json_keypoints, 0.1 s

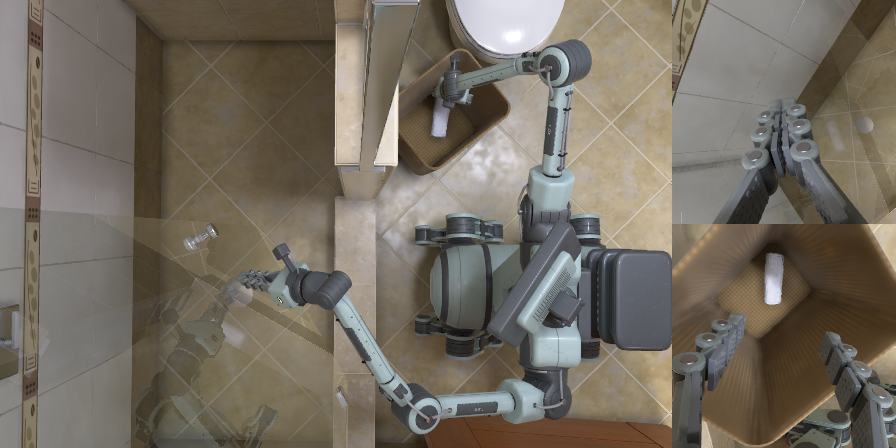R 242 -562 488, -14 -10 -99, -96 27 11, 72. L 754 -62 975, 78 -3 -63, -48 -68 -56, 0. Camera 524 -162 2293, 3 -1 -100, -100 -1 -3
{"right": {"points": [258.6, -550.1, 606.2, 285.9, -574.3, 482.9, 197.6, -548.9, 492.9]}, "left": {"points": [660.8, -57.9, 1050.6, 749.2, -68.7, 969.6, 758.8, -55.2, 980.7]}}

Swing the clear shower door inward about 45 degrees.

{"right": {"points": [258.6, -550.1, 606.0, 285.8, -574.3, 482.7, 197.6, -548.9, 492.8]}, "left": {"points": [678.4, -50.5, 1049.0, 768.4, -57.6, 969.3, 777.5, -44.0, 981.0]}}
